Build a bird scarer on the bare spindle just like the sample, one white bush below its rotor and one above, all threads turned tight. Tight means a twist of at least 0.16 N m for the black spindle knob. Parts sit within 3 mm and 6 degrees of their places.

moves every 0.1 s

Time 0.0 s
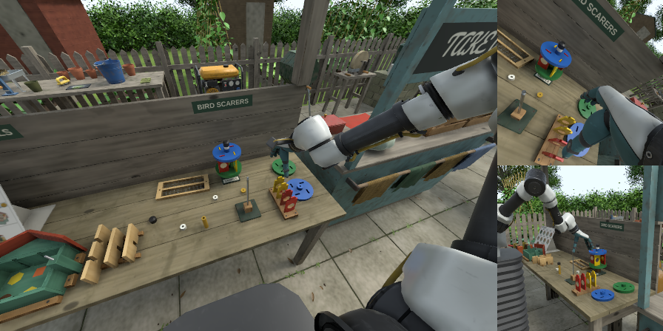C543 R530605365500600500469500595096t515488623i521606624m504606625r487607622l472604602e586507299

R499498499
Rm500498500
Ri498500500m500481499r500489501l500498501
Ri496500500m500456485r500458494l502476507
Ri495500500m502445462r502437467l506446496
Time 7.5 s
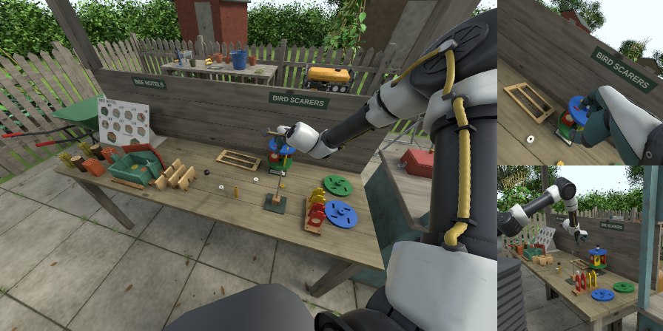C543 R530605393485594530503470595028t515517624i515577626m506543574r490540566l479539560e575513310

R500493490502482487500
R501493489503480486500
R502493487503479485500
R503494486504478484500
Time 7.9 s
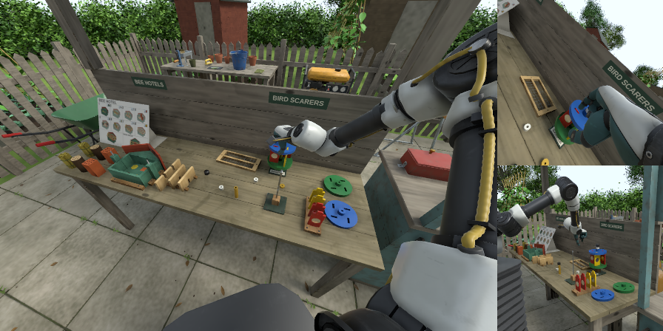C543 R531603390495595531473469591028t515517624i515577626m506543574r490540566l479539560e581513307

R503493485505476482500
R504493485507474481500
R505493484508473480500
R507494484509472479500
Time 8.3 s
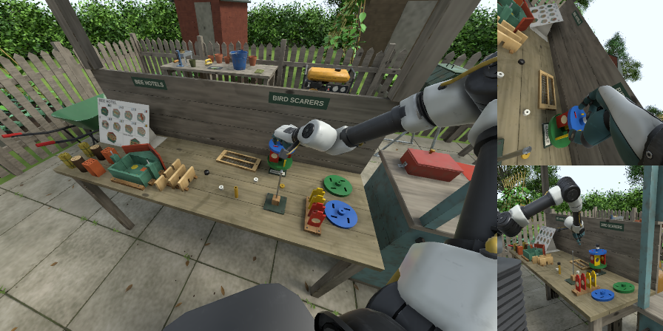C543 R534601385506591541437472572028t515517624i515577626m506543574r490540566l479539560e589515303

R507494484511472477500
R507494484512471476500
R507495483514470475500
R508495484515469474500
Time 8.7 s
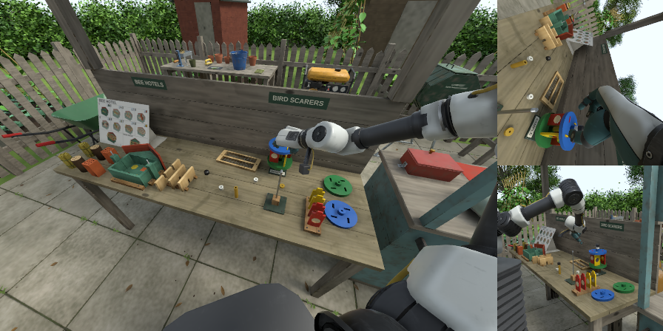C543 R537599380514579560408488538028t515517624i515577626m506543574r490540566l479539560e598519298

R508495485517469473500
R508495486518469472500
R508496486519468471500
R507497487520469471500
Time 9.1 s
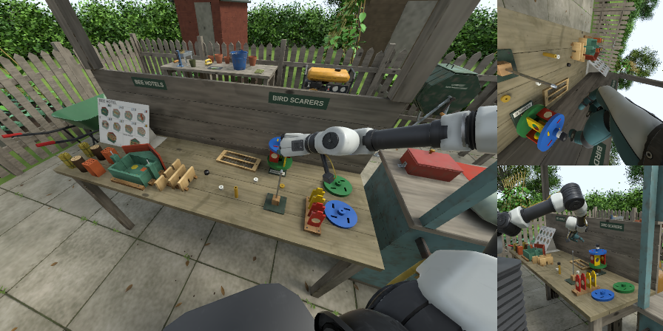C543 R540597377510556582402519498028t515517624i515577626m506543574r490540566l479539560e606524292

R506498488522468470500
R505498490523469470500
R504499491523470469500
R503500492524470468500
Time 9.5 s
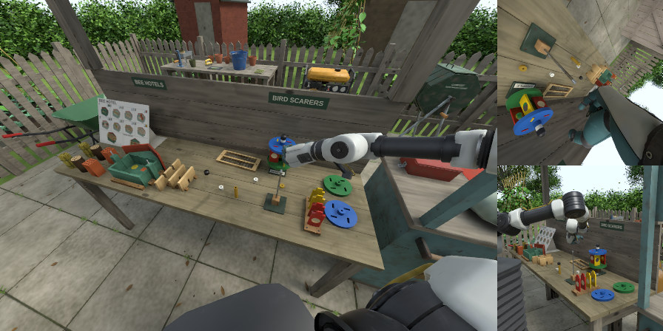C543 R542596374490528595424559474028t515517624i515577626m506543574r490540566l479539560e613533286

R502500493524470468500
R501501494525471468500
R501502495525473467500
R500503496525474467500
